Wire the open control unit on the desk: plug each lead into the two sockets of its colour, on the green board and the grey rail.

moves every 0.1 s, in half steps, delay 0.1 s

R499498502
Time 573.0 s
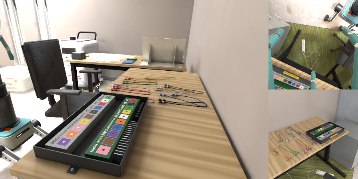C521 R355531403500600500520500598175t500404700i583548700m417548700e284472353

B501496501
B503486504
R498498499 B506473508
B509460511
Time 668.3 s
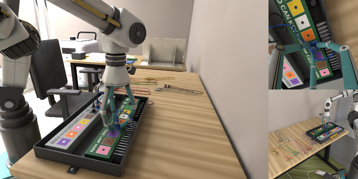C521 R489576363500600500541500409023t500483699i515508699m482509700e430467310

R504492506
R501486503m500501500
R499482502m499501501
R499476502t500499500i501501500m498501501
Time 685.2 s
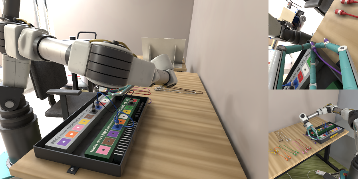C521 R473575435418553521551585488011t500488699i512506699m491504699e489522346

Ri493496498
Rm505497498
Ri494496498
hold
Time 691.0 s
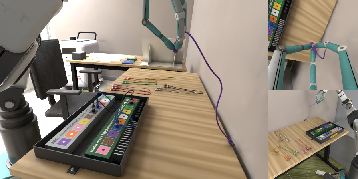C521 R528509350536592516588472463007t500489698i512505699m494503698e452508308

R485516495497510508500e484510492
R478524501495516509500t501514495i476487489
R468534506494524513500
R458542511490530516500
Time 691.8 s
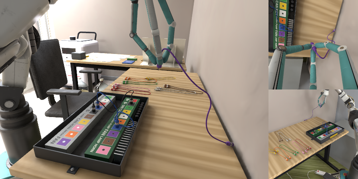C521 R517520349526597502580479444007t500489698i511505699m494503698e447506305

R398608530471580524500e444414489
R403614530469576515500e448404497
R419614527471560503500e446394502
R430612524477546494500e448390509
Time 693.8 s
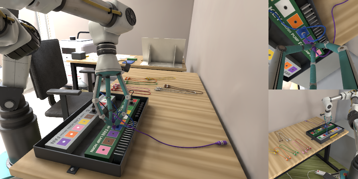C521 R487567354511592463526462411007t500489698i511505699m494503698e438481307

R492506512499504508500t501514495m519489491
R489512513499504508500t501514495
R494516511t501514495
R501516504t501514496
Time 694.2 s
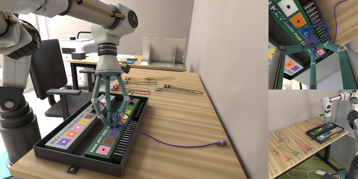C521 R485569355506593463525463411007t500489698i511505699m493503698e440483307

R508510501499500502500t501514496m518490492
R511506500t501514495
R511502500t501514495
R508504501t501514495
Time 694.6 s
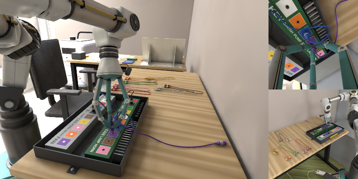C521 R486570354505593463526463411007t500489699i511505699m493503698e441484307

R503510503t501514495
R501512503t501514495
R499512502t501514495
R502508501t501514495i477487489
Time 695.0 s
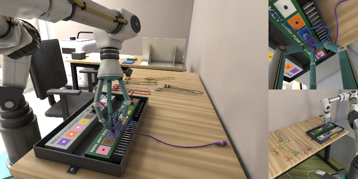C521 R486571354505593463526463411007t500489699i510505699m493503699e441484307

R507508505t501514495
R508508507t501514494
R505508510t501514495i478486489
R501508509
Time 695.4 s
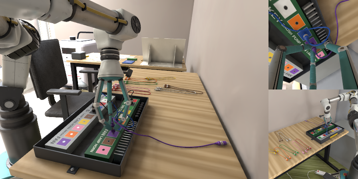C521 R487572354505593463526463411007t500490698i510506698m493503699e442484307

R496508505
R497508501
R501508498t501513496i479484490m520492492
R504508499t501513495m521493491
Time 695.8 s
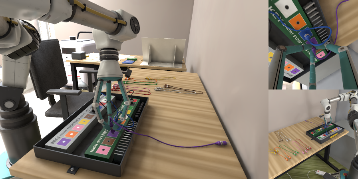C521 R486572354506593463526463411007t500490698i509507698m492502699e442485307

R505510504
R506510506t501514495i480483490m521493491
hold
hold
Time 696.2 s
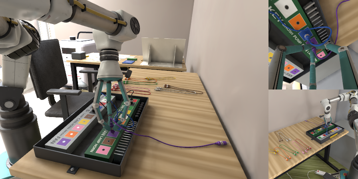C521 R486572354505593463526463411007t500490698i509506698m492503699e442485307

hold
R503508503
R502510505t501513496i481482490m521494491
R503512503
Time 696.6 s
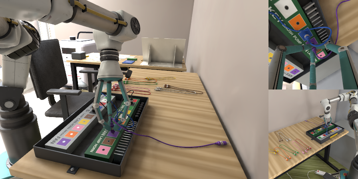C521 R486572354505593463526463411007t500490698i510506698m492503699e442485307

R504512501
R504512501
R506514502
R505516504
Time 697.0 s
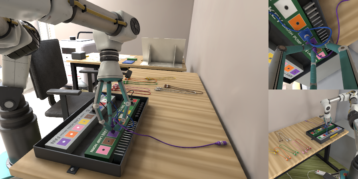C521 R486573354506593463525463411007t500490698i512505698m494504698e442485307

R502520505
Rt501511496i477484490m518490492
hold
Rt501509497i474486489m515487493
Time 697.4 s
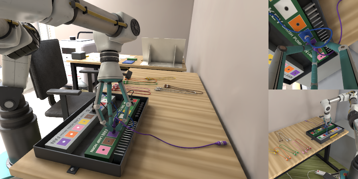C521 R486573354506593463525463411007t500492697i515504699m497507697e443485307

Rt501509498i474487489m515486493
Rt501509498i473487489
Rt501507498i480490492m511489494
R503510503t500502499i493496498m504497498
R502506505t500499500i501500500m500501500
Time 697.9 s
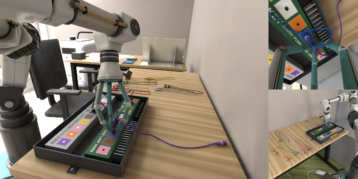C521 R486573355506593463525463411007t500492697i514505699m496507698e443486307

R502502505i501500500m499501500
R503500503t500498500i501500500m499501500
R502494501510500501500t500497500i501501500m498500500
R503486497522500503500i501501500m498500500
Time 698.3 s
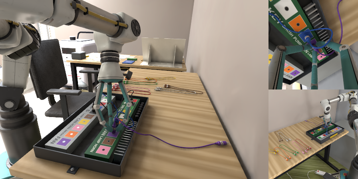C521 R486573354505593463526463411012t500490697i517506700m495508698e443486307

R505474493538498507500
R506470489549498506500t500498501i499501500m495502501
R510472491549500506500t500496502i498501500m494501501
R509478493539500503500t500496502i498502500m494501501
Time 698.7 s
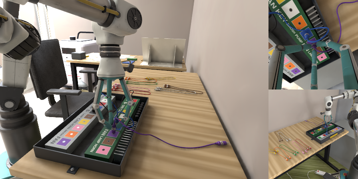C521 R487569354502599486527486405017t500487697i517507700m491509698e429477305

R507488498523500502500t500496501m496500501
R504496501510500501500m497500501
hold
hold
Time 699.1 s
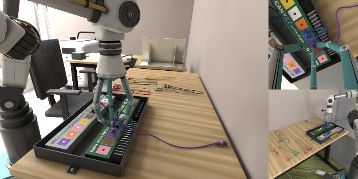C521 R487567354501600501527500404022t500483699i515509700m486509700e419476303

hold
R505504504497498501500
R506504506t500501501i497499500m503498500
R506504506t500504501i496498500m504497500
Rt500504500i496498500m505497500
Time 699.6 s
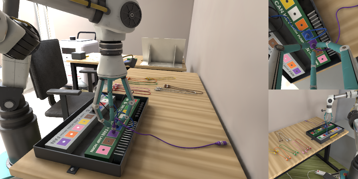C521 R488567354500600500528500404021t500483699i515508700m486509700e420476303

Rt500506500i496497500m505497500
Rt500502500i499499500m501499500
Rt500506498i494496497m506496497
Rt500502500i498499500m501499500
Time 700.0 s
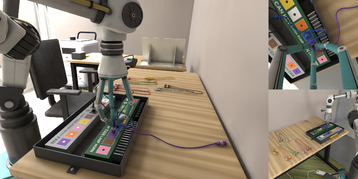C521 R488567355500600500528500404009t500489700i510505699m491505700e420476303

Rt500503499i497498499m504498499
R503502503t500506498i493496497m508496497
Rt500510496i488493495m513493494
Ri488493495
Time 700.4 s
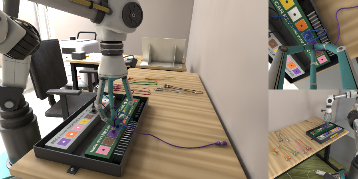C521 R488567355500600500528500404003t500492699i508504698m494503699e420476303

R501502503m512493495
hold
R499504502
R497508503
R495510502
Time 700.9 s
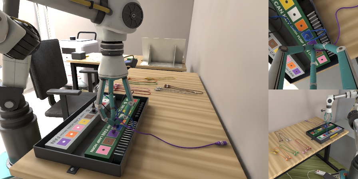C521 R488567354500600500528500404001t500493698i507503698m495503698e420476303

R495512502
R497514501
R499516502499500502500
R500520500
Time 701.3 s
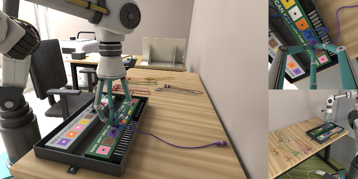C521 R487568355500600500528500404001t500493698i507503698m495503698e420476303

R500522500
R502522501
R502522501
R502524501
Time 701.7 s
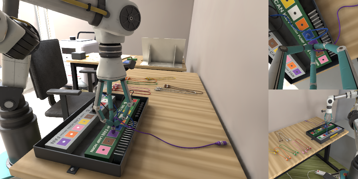C521 R487569354500600500528500404001t500492698i508503698m496502697e420476303

R499526502
R501526503t500506498i489495496m503498500
R501528503t500505499i491496498m502499502
R501530503
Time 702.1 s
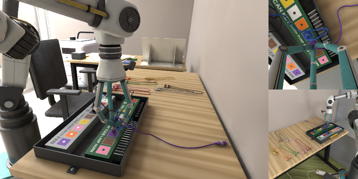C521 R487569354500600500528500404000t500492698i510504698m499500694e420477303

R499532502
R501536503
R501538503
hold
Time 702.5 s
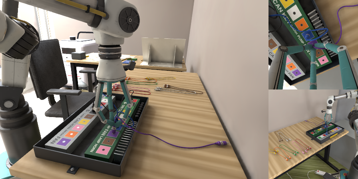C521 R487570354501600500528500404000t500492698i510504699m500500694e420477303

hold
R501520503m501499503
R501504503t500502499i494498498m497502503
R501498503t500495501i500502500m490506505
R499496502t500491501i505505501m486507504
